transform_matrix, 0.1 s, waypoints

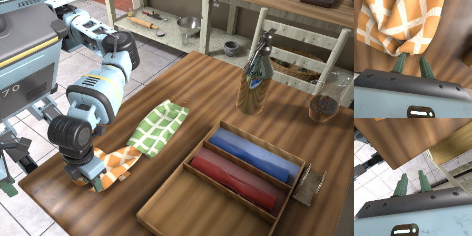R 401 -222 841, 0 -1 -100, 95 -32 1, 30. L 537 -76 802, 0 0 -100, 100 0 0, 37. Base. Camera 962 -244 1446, -43 56 -71, 80 60 0
right matrix: 0.315 0.949 0.003 0.401 0.949 -0.315 -0.008 -0.222 -0.007 0.006 -1.000 0.841; gripper: 0.030
left matrix: -0.001 1.000 0.000 0.537 1.000 0.001 0.002 -0.076 0.002 0.000 -1.000 0.802; gripper: 0.037
base: 0.000 0.000 0.000

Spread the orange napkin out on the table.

right matrix: 0.315 0.949 0.003 0.402 0.949 -0.315 -0.008 -0.222 -0.007 0.006 -1.000 0.842
left matrix: -0.002 1.000 0.001 0.539 1.000 0.002 0.002 -0.080 0.002 0.001 -1.000 0.794
